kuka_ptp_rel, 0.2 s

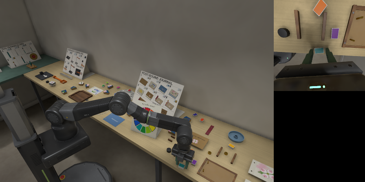R joints 51 82 19 0 79 -72, 496 -633 27, 0 0 -100, 36 -93 0, 43. Torso joints 460. Base. Camera -40 -1036 928, 48 70 -53, 80 -60 -7

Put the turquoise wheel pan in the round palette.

PTP_REL {A1 0.00, A2 0.36, A3 -0.08, A4 0.00, A5 -0.28, A6 0.00}
